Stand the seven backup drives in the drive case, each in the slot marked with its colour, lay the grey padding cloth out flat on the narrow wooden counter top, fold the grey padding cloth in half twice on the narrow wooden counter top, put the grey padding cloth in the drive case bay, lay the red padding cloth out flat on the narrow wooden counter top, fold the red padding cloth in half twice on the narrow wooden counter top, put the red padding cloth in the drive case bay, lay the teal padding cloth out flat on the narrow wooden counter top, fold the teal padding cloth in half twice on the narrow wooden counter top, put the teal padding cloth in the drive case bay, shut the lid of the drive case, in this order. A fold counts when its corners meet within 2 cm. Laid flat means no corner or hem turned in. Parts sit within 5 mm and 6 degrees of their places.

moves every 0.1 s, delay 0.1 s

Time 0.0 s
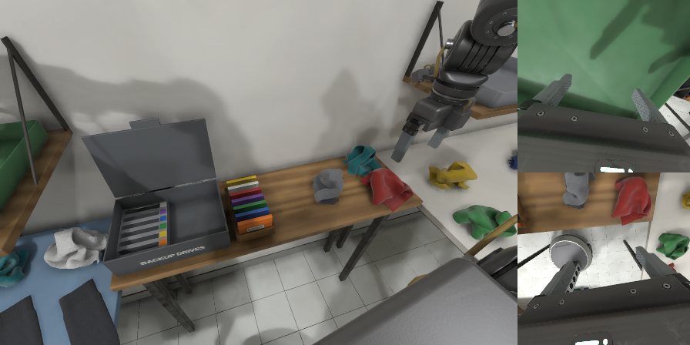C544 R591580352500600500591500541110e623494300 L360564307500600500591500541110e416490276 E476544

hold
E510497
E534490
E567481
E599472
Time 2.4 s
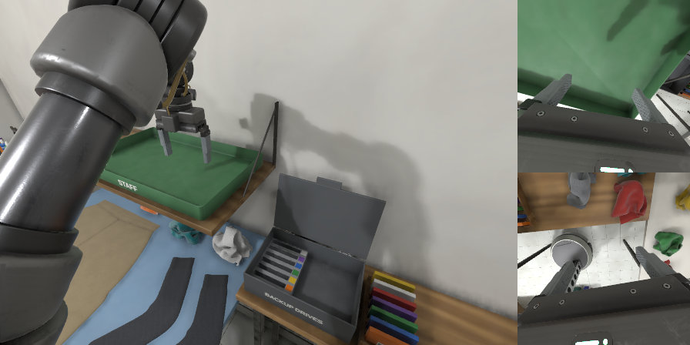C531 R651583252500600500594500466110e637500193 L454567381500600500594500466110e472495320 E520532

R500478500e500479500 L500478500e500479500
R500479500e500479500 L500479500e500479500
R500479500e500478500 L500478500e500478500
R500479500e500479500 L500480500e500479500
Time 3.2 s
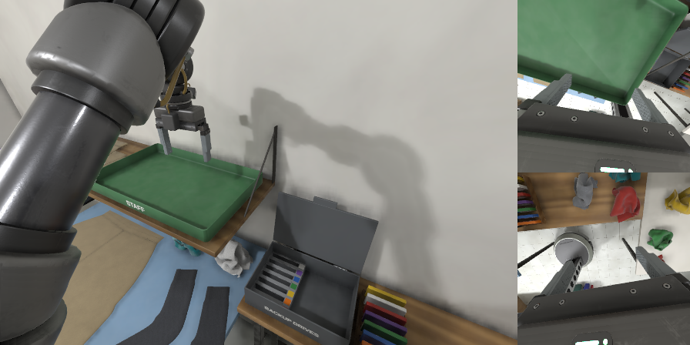C531 R651583252500600500594500466110e637499193 L454567381500600500594500466110e471495320 E520532

R500478499e500478500 L500478500e500478500
R499478500e500479500 L500479500e500479500
R499478500e500479500 L499478500e500479500
R500478500e500478500 L499478500e500478500
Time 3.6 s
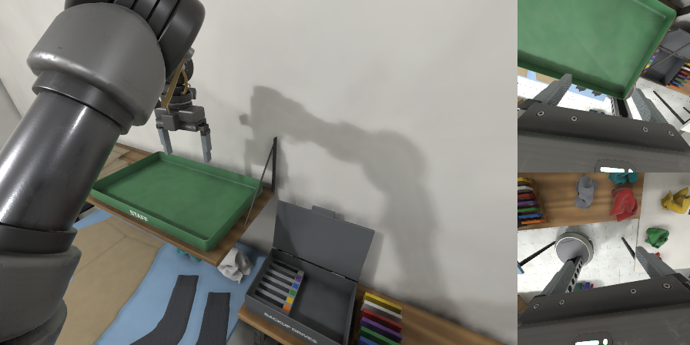C531 R651583252500600500594500466110e637499193 L454567381500600500594500466110e471495320 E520532

R500478500e500478500 L500478500e501478500
R500478500e500478500 L500479500e501478500
R500480500e501479500 L500480500e502478500
R500484500e503481501 L500484500e503480501
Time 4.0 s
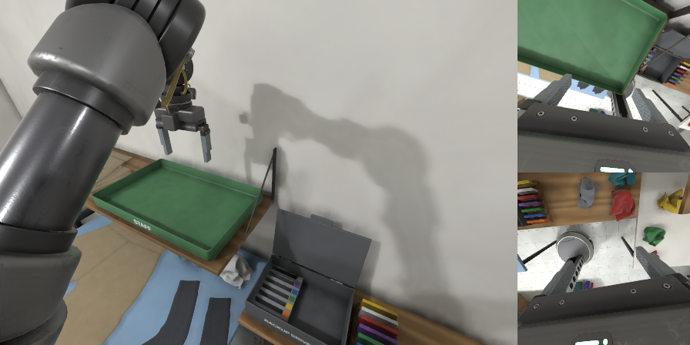C531 R651583252500600500594500466110e637499193 L454567382500600500594500466110e471495320 E520532

R499490500e503488500 L500490499e503487501
hold
L500499500
hold
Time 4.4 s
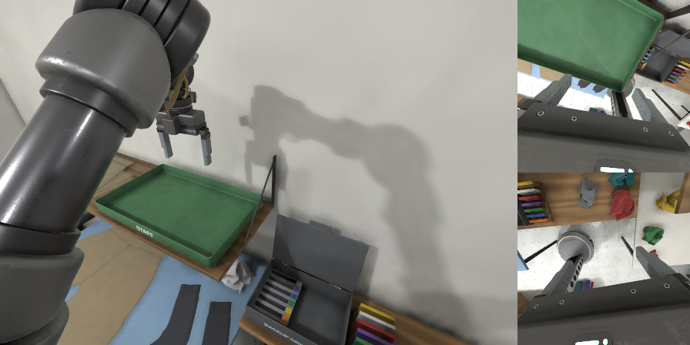C531 R651585252500600500594500466110e638499193 L454569381500600500594500466110e472495320 E520532

R500499500
hold
hold
R498501501500498500500 L500500499
R493505503500496500500 L499500498
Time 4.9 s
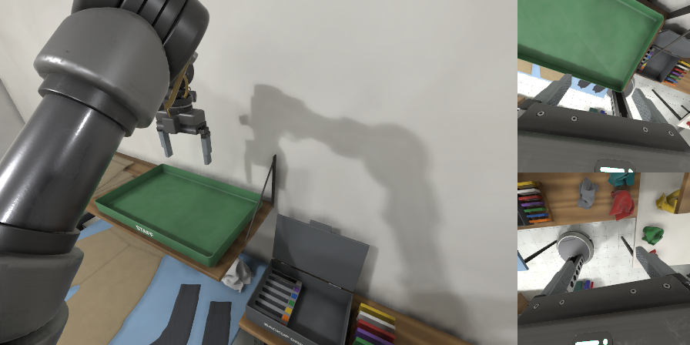C531 R651585252500600500594500466110e638499193 L454568381500600500594500466110e472495320 E520532

R486511507500492500500 L498500496
R479516511500488500500 L497499493
R474519514500484500500 L497499491
R471521515500483500500 L497500491
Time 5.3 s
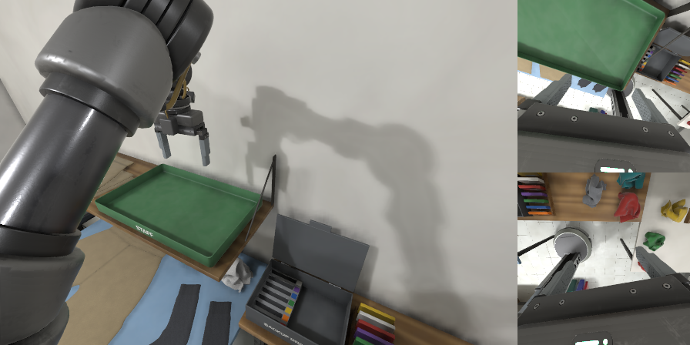C531 R644590255500600500598500479110e639500196 L453568379500600500594500466110e473494319 E520532

R470523515500482500500 L497500491
R470523515500482500500 L496500490
R470522516501482501500 L496500490
R469522516501482501500 L496500490e503495493
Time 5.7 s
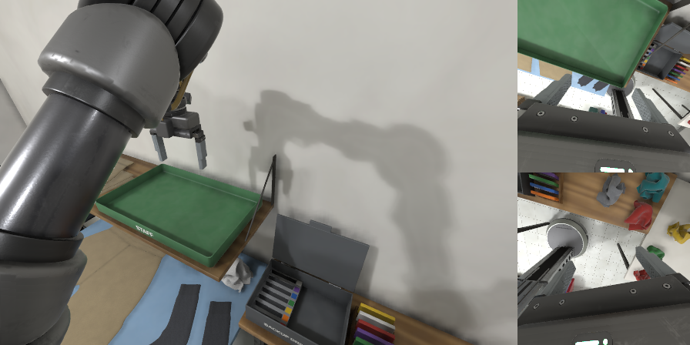C531 R632599262501600499600499504110e641500206 L452569375500600500594500466110e476494317 E520532

R470523515501482501500 L496499490e501493492
R470523515500482500500 L496499490e501493492
R470522516500482500500 L496500490e502495493
R470522516500482500500 L496500491
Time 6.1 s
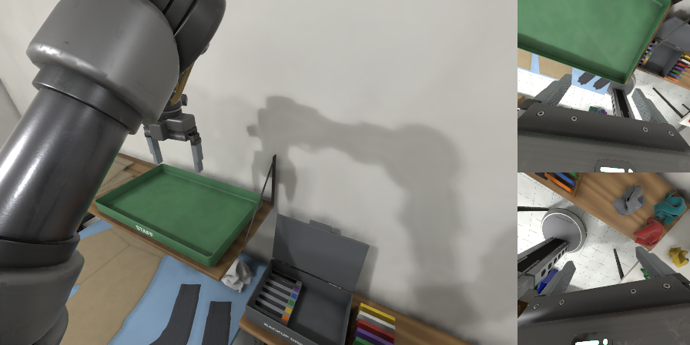C531 R620609268501600500596500530110e641501221 L451568371500600500594500466110e477491314 E520532

R470522516501482501500e501517539 L496500491
R470523515501482501500e505525538 L497500491
R471523515501482501500e501525540 L497499490
R472523515500482500500e492518544 L497499489
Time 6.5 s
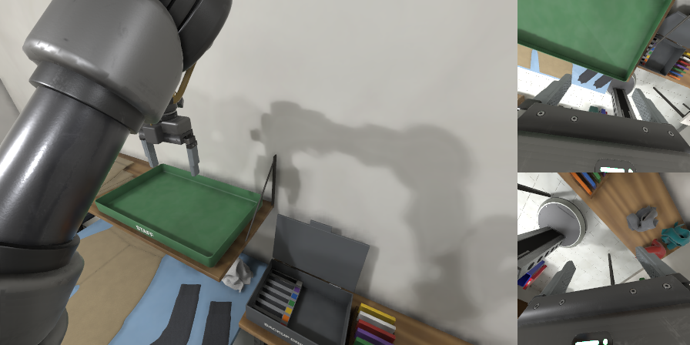C531 R608618274500600500585500553110e640507238 L449569367500600500594500466110e479490312 E520532

R471522515500483500500e490519542 L496500490
R471521515500483500500e491523539 L495501491
R476517512501486500500e492519531 L496500493
R483512508501490500500e492512522 L498499495e505503501
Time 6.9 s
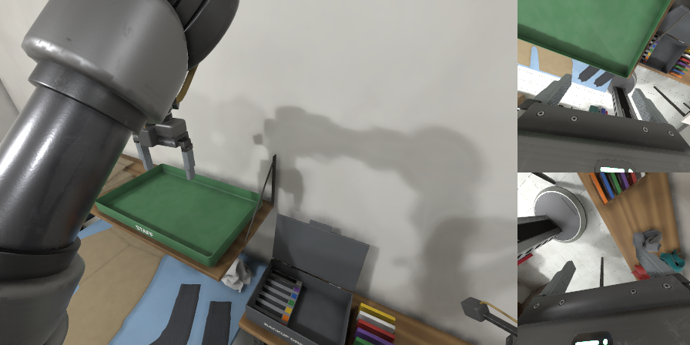C531 R596627280500600500569500572110e637515256 L448569364500600500594500466110e481490310 E520532

R491507504500494501500 L500499496e505505502
R497503501
hold
hold
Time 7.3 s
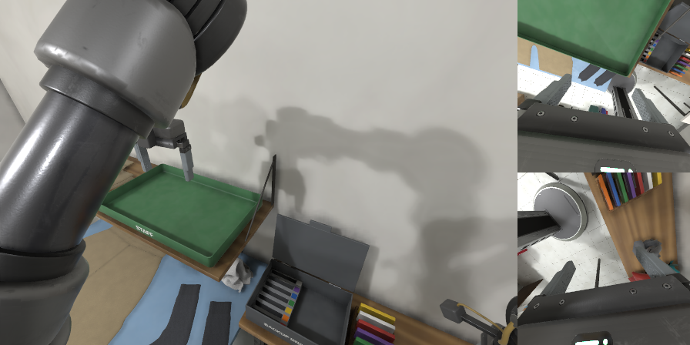C531 R593630282500600500564500577110e634519262 L448568363500600500594500466110e483491310 E520532

hold
hold
hold
B500500498
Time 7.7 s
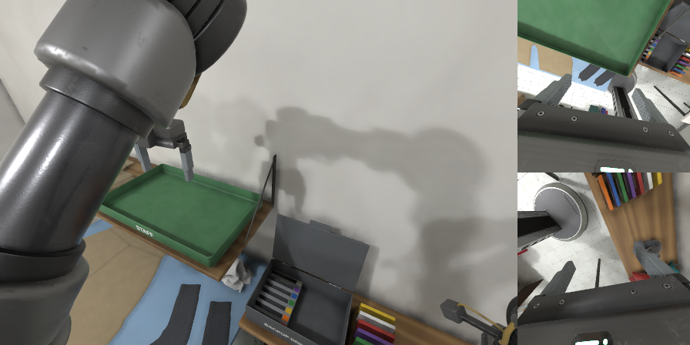C531 R593630282500600500564500577110e634519262 L448568363500600500594500466110e483491310 E520532

B500500493
B500500487
B500500480
B500500473
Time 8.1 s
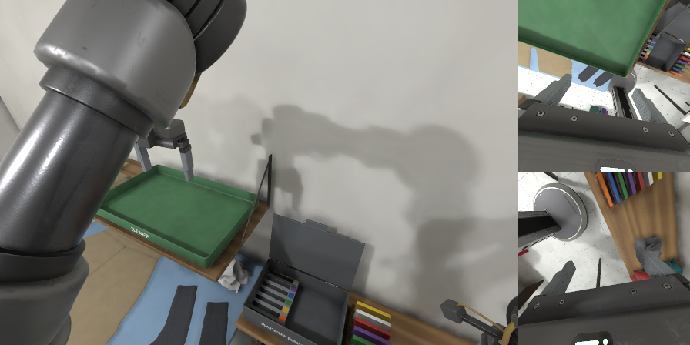C531 R593630282500600500564500577110e634519263 L448568363500600500594500466110e482491310 E520532

L502500500 B500500466
R501500499 B500500460
B500500455
B500500449
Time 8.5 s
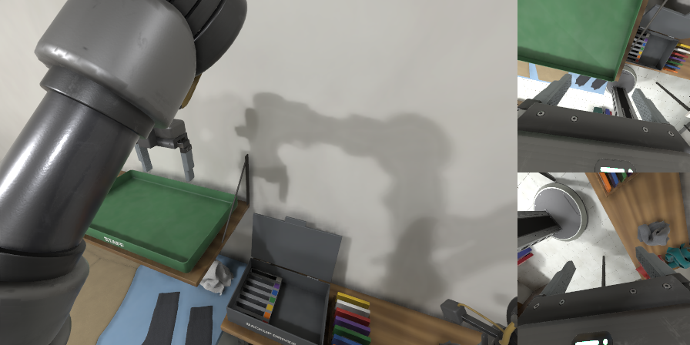C531 R593630282500600500564500577110e633519264 L448569363500600500594500466110e481491310 E520532

B500500444
B500500438
L501499500 B500500433
R501500499 B500500431
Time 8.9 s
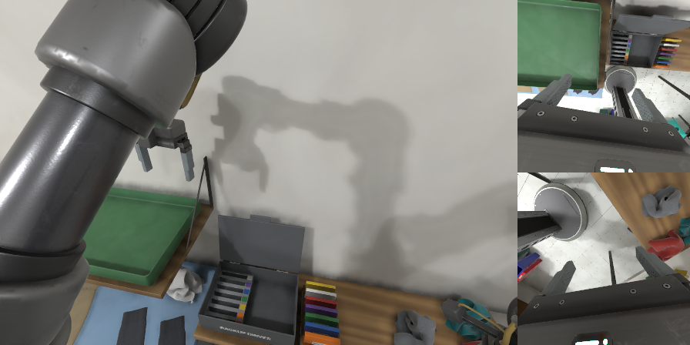C531 R593630282500600500564500577110e633519265 L448569363500600500594500466110e481491309 E520532

B500500427
B500500423
B500500421
L500500499 B500500418
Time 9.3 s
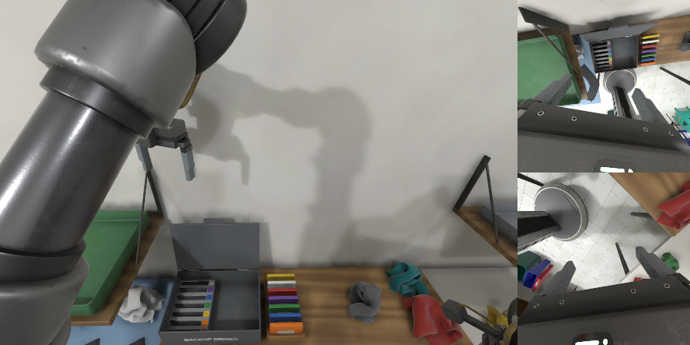C531 R593630282500600500564500577110e633519266 L448568363500600500594500466110e480491309 E520532

R500500499501501500500 B500500418
R500500499 B500500416
B500500415
L500499499 B500500415
